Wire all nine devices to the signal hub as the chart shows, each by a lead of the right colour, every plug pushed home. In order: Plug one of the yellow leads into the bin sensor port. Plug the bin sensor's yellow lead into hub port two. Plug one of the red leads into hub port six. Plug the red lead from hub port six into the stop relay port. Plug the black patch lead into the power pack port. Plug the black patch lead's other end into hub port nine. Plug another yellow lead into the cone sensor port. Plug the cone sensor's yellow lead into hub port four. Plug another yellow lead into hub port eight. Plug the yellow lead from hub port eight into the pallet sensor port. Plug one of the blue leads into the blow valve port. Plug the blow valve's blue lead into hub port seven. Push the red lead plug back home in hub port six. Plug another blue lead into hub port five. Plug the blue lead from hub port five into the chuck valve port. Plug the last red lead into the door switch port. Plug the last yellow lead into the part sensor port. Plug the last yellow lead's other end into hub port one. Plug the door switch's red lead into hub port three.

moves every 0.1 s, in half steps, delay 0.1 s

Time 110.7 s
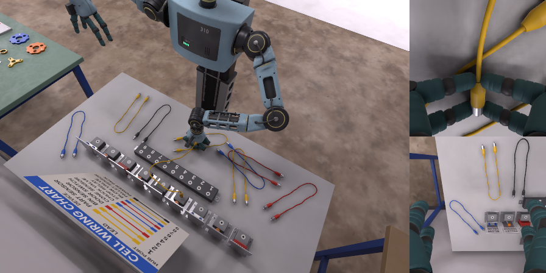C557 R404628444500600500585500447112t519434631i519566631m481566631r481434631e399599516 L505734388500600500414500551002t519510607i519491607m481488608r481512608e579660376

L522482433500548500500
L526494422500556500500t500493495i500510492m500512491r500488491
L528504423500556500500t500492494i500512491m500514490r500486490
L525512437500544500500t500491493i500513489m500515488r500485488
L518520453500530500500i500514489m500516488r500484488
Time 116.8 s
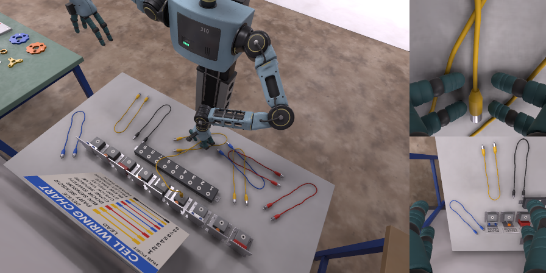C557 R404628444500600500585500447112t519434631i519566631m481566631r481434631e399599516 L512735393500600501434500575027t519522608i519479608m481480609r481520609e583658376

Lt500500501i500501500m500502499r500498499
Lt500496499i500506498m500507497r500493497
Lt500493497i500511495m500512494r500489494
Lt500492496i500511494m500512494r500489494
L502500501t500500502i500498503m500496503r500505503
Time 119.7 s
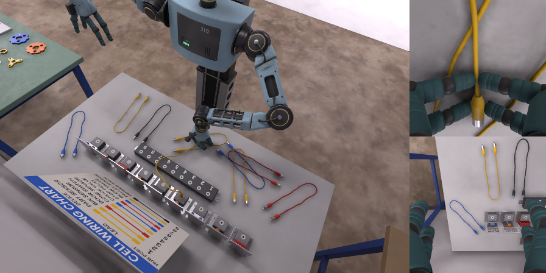C557 R404628444500600500585500447112t519434631i519566631m481566631r481434631e399599515 L510735392500600499435500576001t519507609i519490609m481486608r481515608e582657376

Lt500493494i500512491m500513492r500487492
Lt500490492i500516487m500517488r500484488
Lm500515489
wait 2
L503498497
L501488492502500501500
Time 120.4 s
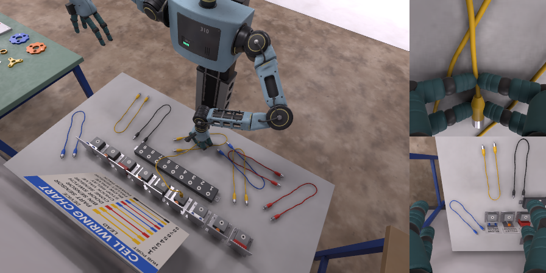C557 R404628444500600500585500447112t519434631i519566631m481566631r481434631e399599515 L510735392500600499435500576000t519507607i519491607m481488607r481513607e582657376

L495466476505502504500
L487444460511504511500
L472434443520506524500
L460432431528510538500
L452436423529510549500
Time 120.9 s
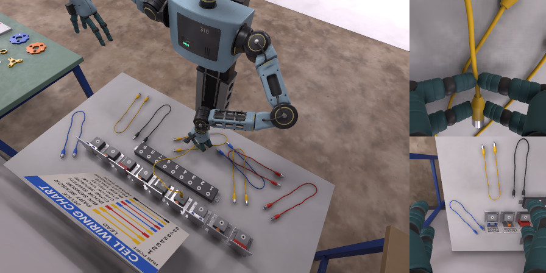C557 R404628444500600500585500447112t519434631i519566631m481566631r481434631e399599515 L508729387495600505437493577000t519507608i519491607m481488607r481513607e584653374

L450440418525508558500
L452446419518504564500
L455448420512500570500
L461450423503494571500
L468450426494490571500
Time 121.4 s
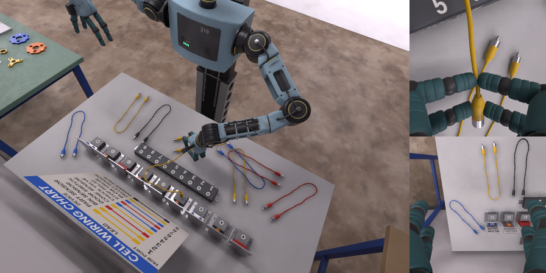C557 R404628444500600500585500447112t519434631i519566631m481566631r481434631e399599516 L498717372460589522451459577000t519507608i519492607m481488607r481513607e592648376

L476452429486484570500
L482454429478478567500
L489454433472472562500
L496454438468466556500
L503456442462460549500
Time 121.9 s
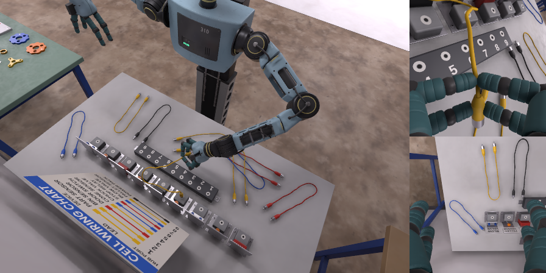C557 R405628444500600500585500447112t519434631i519566631m481566631r481434631e399599516 L491707357423562510466446577000t519506608i519492607m481488607r481513607e600646381

L508458445458456543500r500485489
L511458448457454536500
L517460449455450529500i500513489e519526536
L521462450456448523500e512522527
L527466453454446515500m500515489
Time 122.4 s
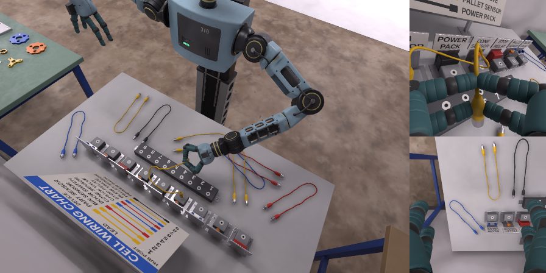C557 R405628444500600500585500447112t519434631i519566631m481566631r481434631e399599516 L492697345410535473459457580000t519505607i519494607m481488607r481512607e606648387

L529470452455444509500
L532474450456442505500
L536488450459440500500i500513490
L540504452461438494500
L545530460463438489500t500492494
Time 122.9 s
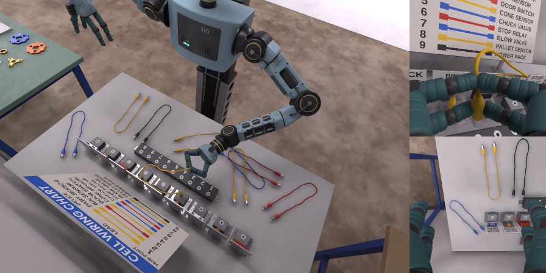C557 R405628444500600500585500447112t519434631i519566631m481566631r481434631e399599516 L497691333426515434433476570000t519505607i519494607m481488608r481513607e606653390

L547552470465438485500
L546576485472442484500
L540586497478450484500i500513489
L526576505486466487500
L515558506
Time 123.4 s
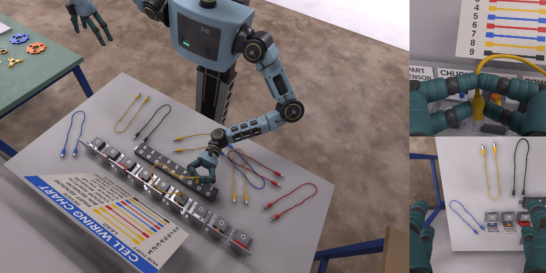C557 R405628444500600500585500447112t519434631i519566631m481566631r481434631e399599516 L507700326459502409409496541000t519505607i519494607m481488608r481513608e597668395

L507534505
L503518503
hold
hold
hold
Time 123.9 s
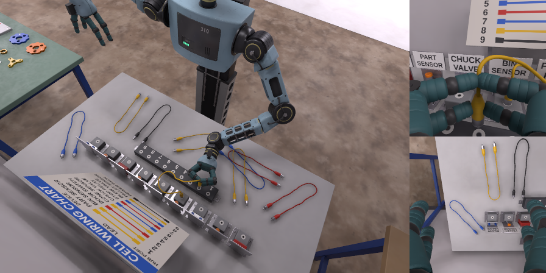C557 R405628444500600500585500447112t519434631i519566631m481566631r481434631e399599516 L509708326466500406406501534000t519505607i519494607m481488608r481513608e593673397

hold
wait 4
L502502501t500491493
L500506500
L499508502
L499510502
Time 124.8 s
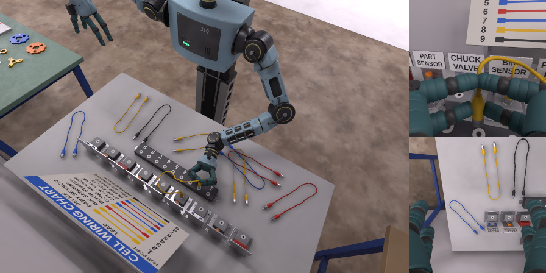C557 R405628444500600500585500447112t519434631i519566631m481566631r481434631e399599516 L509709326466500406406501534000t519505607i519494607m481488608r481513608e593673397

L499510502
L500510500
L500510500
L502512501
L502512501
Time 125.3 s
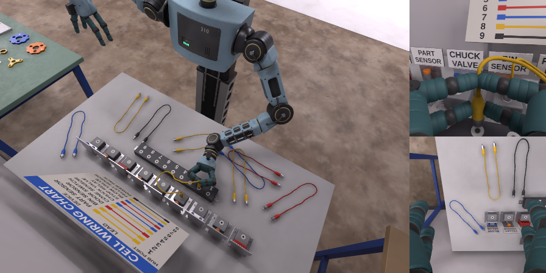C557 R405628444500600500585500447112t519434631i519566631m481566631r481434631e399599516 L508711326466500406406500534000t519505607i519494607m481488608r481513608e591674398

L501512503
L501512503
L501514503
L503516503
L503518503r500484488e493502497
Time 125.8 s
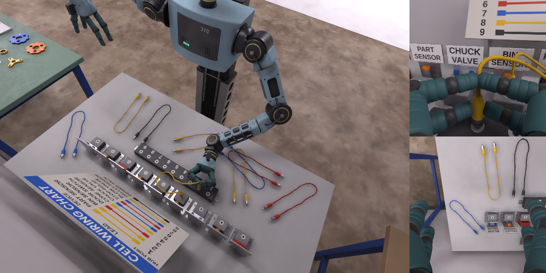C557 R405628444500600500585500447112t519434631i519566631m481566631r481434631e399599516 L508713326466500406406501534000t519505608i519494607m481488608r481513608e590675398

L503520503
L502520501
L504520502
hold
L503506503
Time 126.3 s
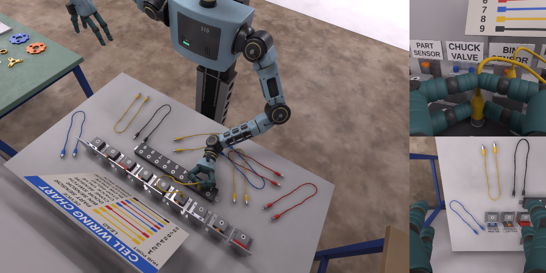C557 R404628444500600500585500447112t519434631i519566631m481566631r481434631e399599515 L508715327466500406406501534000t519505608i519494607m481488608r481512608e589675398

L503502503
hold
hold
hold
hold
